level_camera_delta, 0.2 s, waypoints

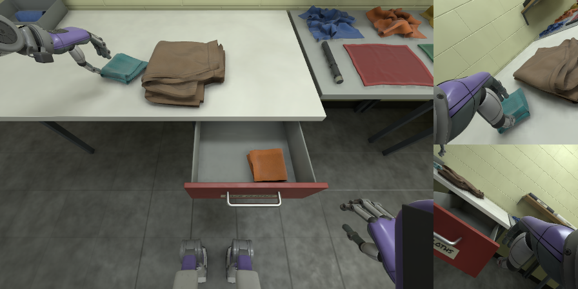R 312 434 31, 0 88 47, 0 -47 88, 32, tips 15 24 124, 21 70 125, 4 70 125, -12 70 121. L -365 347 478, 11 96 26, -36 28 -89, 41, tips 15 -19 124, 21 -75 125, 4 -75 125, -13 -76 122. Base. Head 0 62. Camera 1252, 0 88 47, 100 0 0

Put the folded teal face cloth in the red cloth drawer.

R500500500500500500499t500499500i500501500m500500500r500501500 L486524523501495501501t500500500i500501500m500499500r500500500 B500500500
